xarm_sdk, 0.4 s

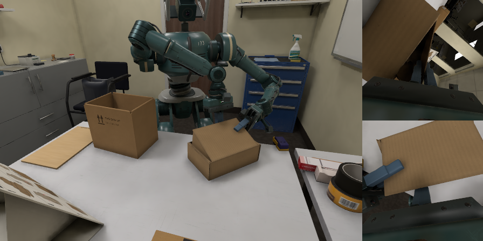R 463 51 107, 19 6 -98, 27 -96 0, 0. L 505 105 110, 53 -83 -17, 42 8 91, 8. Base. Camera 1132 -218 478, -89 15 -43, 18 98 -2
right.set_servo_cartesian([463.5, 51.3, 107.2, -179.9, -11.6, 15.5])
right.set_gripper_position(0)
left.set_servo_cartesian([505.0, 104.7, 109.7, 100.6, 22.8, 36.8])
left.set_gripper_position(65)
base.move(0.0, 0.0, 0.0)

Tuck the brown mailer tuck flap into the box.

right.set_servo_cartesian([455.0, 48.2, 129.1, -179.7, -12.2, 15.5])
right.set_gripper_position(1)
left.set_servo_cartesian([498.1, 101.4, 97.3, 98.6, 17.0, 35.1])
left.set_gripper_position(2)
base.move(0.0, -0.1, 0.0)
